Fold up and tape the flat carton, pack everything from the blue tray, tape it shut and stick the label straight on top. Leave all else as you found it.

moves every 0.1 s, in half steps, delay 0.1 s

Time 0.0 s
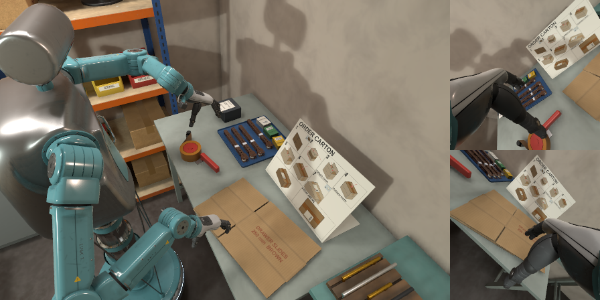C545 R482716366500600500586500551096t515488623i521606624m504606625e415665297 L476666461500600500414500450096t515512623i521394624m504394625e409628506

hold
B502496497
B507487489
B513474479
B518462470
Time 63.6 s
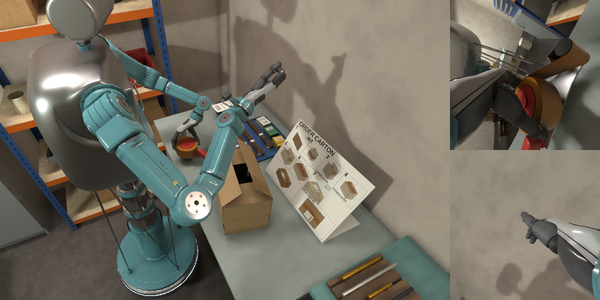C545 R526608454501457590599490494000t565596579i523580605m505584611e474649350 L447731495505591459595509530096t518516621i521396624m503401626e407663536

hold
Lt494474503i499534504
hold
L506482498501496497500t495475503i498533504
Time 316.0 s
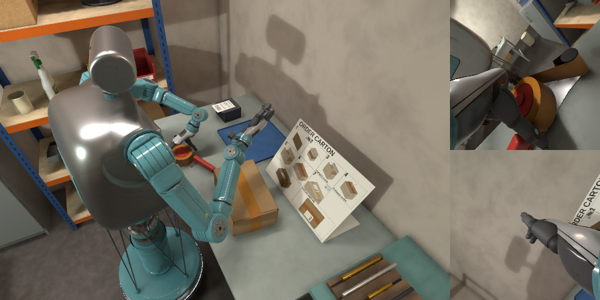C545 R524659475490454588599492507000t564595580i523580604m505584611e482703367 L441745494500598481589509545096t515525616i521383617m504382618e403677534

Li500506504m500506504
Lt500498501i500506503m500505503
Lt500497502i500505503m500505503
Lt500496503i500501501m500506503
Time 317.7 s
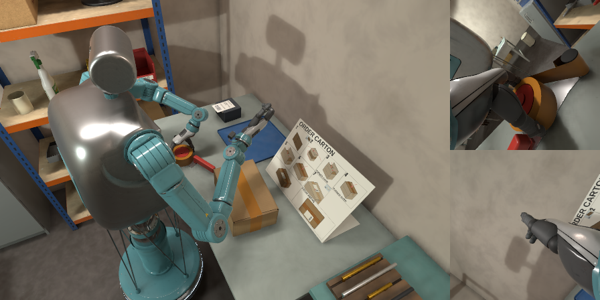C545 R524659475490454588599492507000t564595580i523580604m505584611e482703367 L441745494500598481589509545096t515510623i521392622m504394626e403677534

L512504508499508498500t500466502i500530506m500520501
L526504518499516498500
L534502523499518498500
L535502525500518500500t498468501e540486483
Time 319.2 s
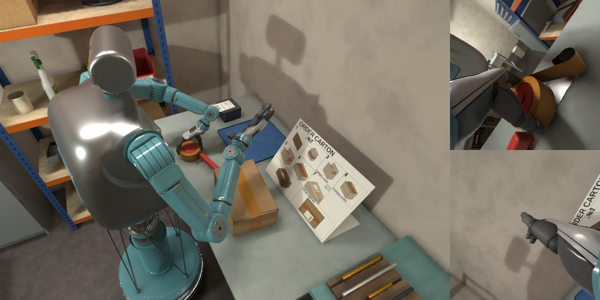C545 R524659475490454588599492507000t564595580i523580604m505584611e482703367 L451745501496598481596509526096t516508623i521385620m504390625e415674528

Lt500502500i500501500m500499499
Lt500501500i500499498m500498498
Lt500507498i501497496m500493495
Lt499513493i501491491m500492493
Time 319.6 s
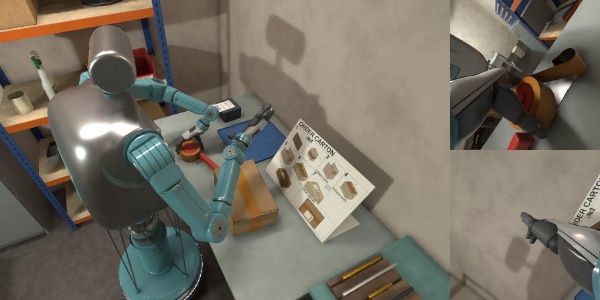C545 R524659474490454588599492507000t564595580i523580604m505584611e482703367 L451744502496598481596509526096t515514622i520382618m504388624e415674528

Lt499514492i502491490m500495496
Lt500506495i501498497m501500499
Lt500499500i500505504
Lt502496502i500507507
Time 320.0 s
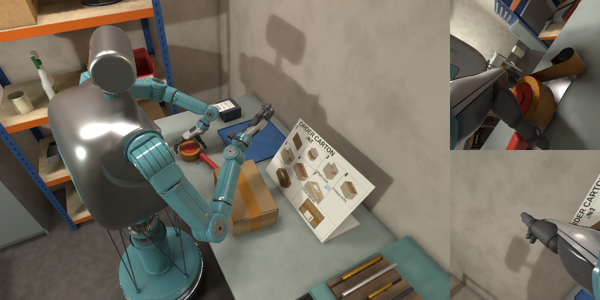C545 R524659475490454588599492507000t564595580i523580604m505584611e482703367 L451745502496598481596509526096t515527615i522374610m504381618e415674528

Li500506505
Li500505503
hold
hold
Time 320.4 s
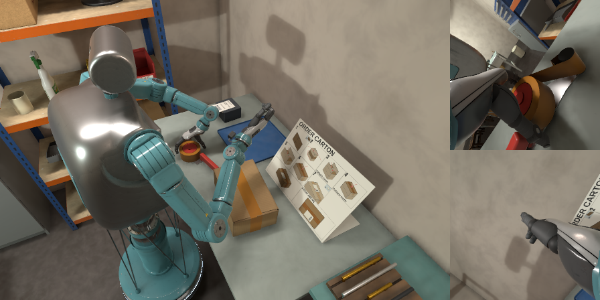C545 R524659475490454588599492507000t564595580i523580604m505584611e482703367 L451745502496598481596509526096t517522618i521383617m504383619e415674528

L500486500t498503498i500498499m500498499
L500462500
L500444500e498468522
L500438500e501456525
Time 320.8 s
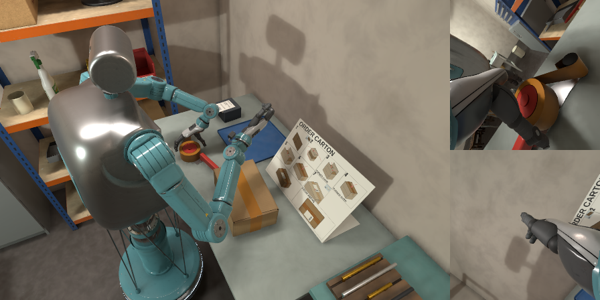C545 R524659475490454588599492507000t564595580i523580604m505584611e482703367 L451740502497598481596508526096t515525616i521382617m504381618e414673530

L501436502e502458523
L500436500e503454520
L500452500e504460516
L500476500e505478507
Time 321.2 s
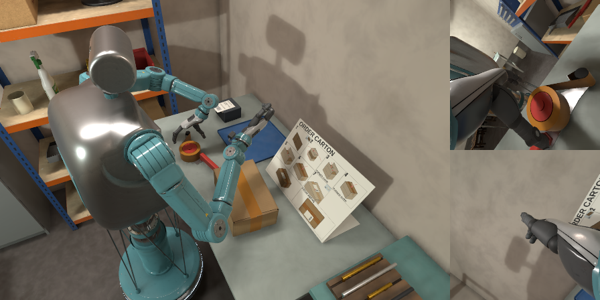C545 R524659475490454588599492507000t564595580i523580604m505584611e482703367 L451726502497598481596508526096t515525616i521382617m504381618e414663535

hold
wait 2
Ri500501501
Rt507491506i499503507m500501501
Rt512465523i499511516m500506506
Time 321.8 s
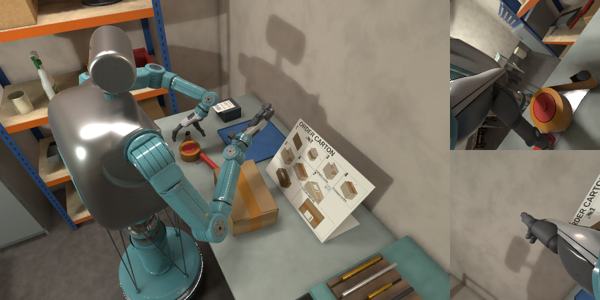C545 R524659475490454588599492507000t564595580i523580605m505584611e482703367 L451725502496598481596509526096t515525616i521382617m504381618e415661536

Rt496434539i498519518m500513511
Rt459414538i499520511m499518512
Rt442426521m499512507
Rt459458506m500508503
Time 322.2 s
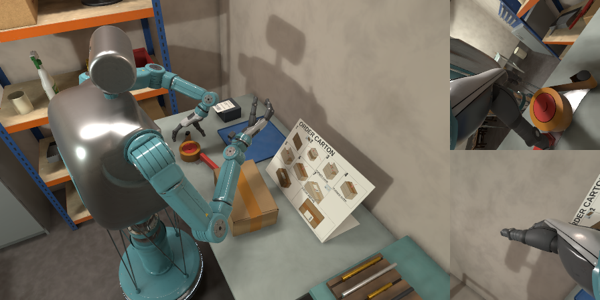C545 R524659475490454588599492507051t563534619i522602624m505598622e482703367 L451725502496598481596509526096t515525616i521382617m504381618e415661536

Rt483479497m500504501
Rt491491498
hold
Rt494498499 B500499499
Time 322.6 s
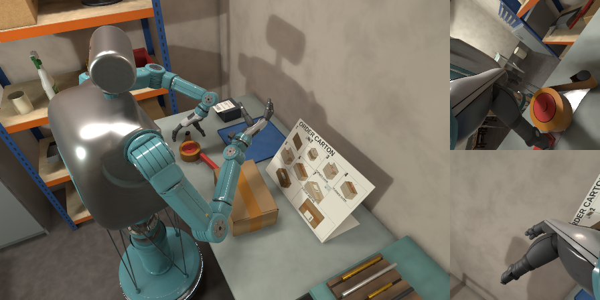C545 R524659475490454588599492507096t521490624i522605624m504607625e482703367 L451725502496598481596509526096t515525616i521382617m504381618e415661536

B499496489
B498490472
B497484455
B496480445
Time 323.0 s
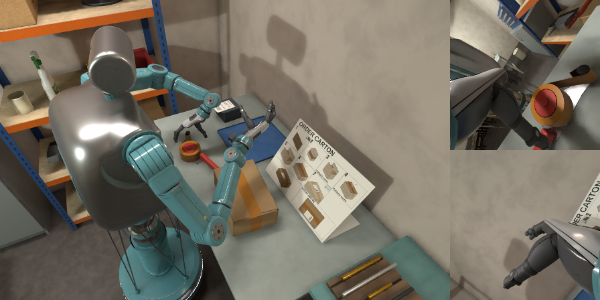C545 R527659468493454589600492503096t515487623i522605624m504607626e481703362 L455725498496598481597509523096t515525616i521382617m504381618e420661533

B496479444
B496482452
B498488467
hold
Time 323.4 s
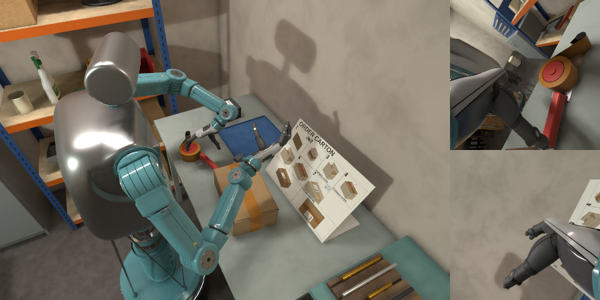C545 R537659438507454589599492487096t515487623i522605624m504607626e474703342 L471725480492598482599509507096t515525616i521382617m504381618e442661520

hold
hold
hold
hold
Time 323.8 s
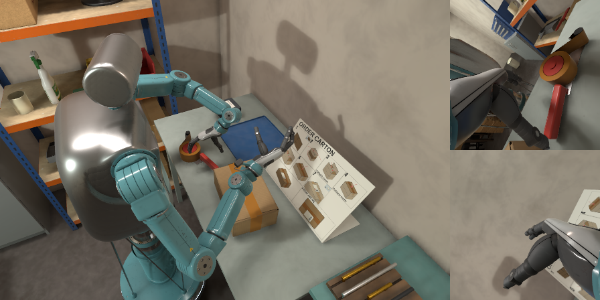C545 R538659435509454588599492485096t515487623i522605624m504607626e473703339 L472725478492598482600509504096t515525616i521382617m504381618e445661518

hold
hold
hold
hold
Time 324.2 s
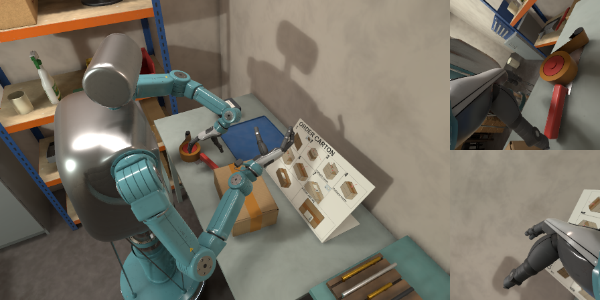C545 R538659435509454588599492485096t515487623i522605624m504607626e473703339 L472725477492598482600509504096t515525616i521382617m504381618e445661518

hold
hold
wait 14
L504506509502476489500t500499501i500502502m500503502
L507512519502454478500t500493504i500508505m500508505
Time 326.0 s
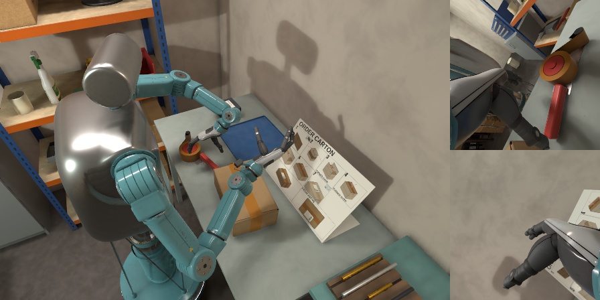C545 R538659435509454588599492485096t515487623i522605624m504607626e473703339 L473725477493598482600508506096t515525616i521381617m504381618e445661518

L509512524503442473500t500488507i500513508m500513507
L511508524503442473500i500514507m500513505
L511506524503442475500t500492504i500513504m500512503
L512506525503442475500t500492503i500511502m500511501e435492544
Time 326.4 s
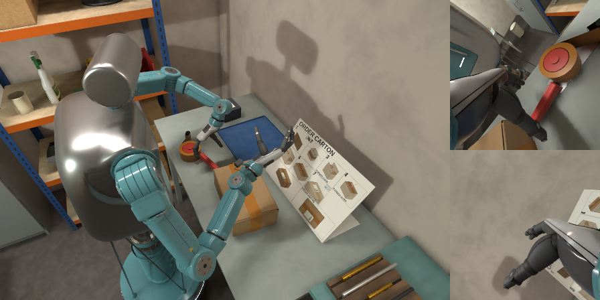C545 R538659435509454588599492485096t515487623i522605624m504607626e473703339 L476727482519597487588489545096t515514622i521395624m504395625e433661528

L511508528502440476500t500488502i500510500m500512500e436492539
L511508528502440476500t501489501i500511500m500512500
L513508527501442474500t501488500i500511500m500512500
L513506527499442475500i500512500m500512500
